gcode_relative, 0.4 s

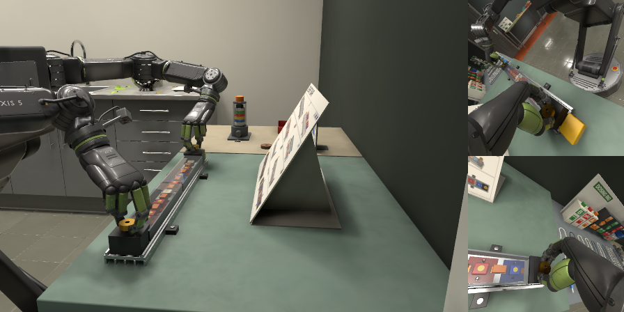R 482 -287 71, -1 0 -100, 91 -42 -1, 21, tips 15 28 124, 24 63 124, 6 65 125, -10 42 56, -22 41 51. L 480 260 70, 1 0 -100, 43 90 0, 21, tips 15 -29 124, 24 -66 125, 6 -63 125, -10 -42 56, -22 -41 51. Base. Camera 743 -874 368, -12 95 -28, 99 12 0

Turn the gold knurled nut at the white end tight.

T1 G91 G1 X1.0 Y-0.4 Z0.2 A-0.2 B-0.7 C-32.3 S5.5
T1 M100 (ring) 0.4 1.7 -0.8
T2 G91 G1 X0.2 Y-0.2 Z-0.3 A-0.2 B0.4 C-32.1 S6.3
